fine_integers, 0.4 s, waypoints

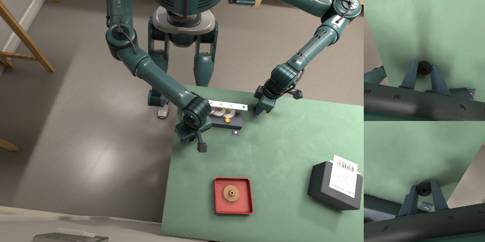R 552 42 16, 1 -1 -100, 49 -87 1, 27. L 419 306 17, 1 0 -100, 92 -39 1, 26. Base. Camera 820 -14 735, -42 3 -91, -3 100 5
55213,4209,1632,30347,7865,55,2681,41902,30612,1738,26112,17387,89,2649,0,0,0

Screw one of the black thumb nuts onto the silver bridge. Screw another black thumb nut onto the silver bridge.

54612,4252,4932,29989,9135,54,2298,41954,30255,4098,25285,18566,71,2234,-1,-3,2
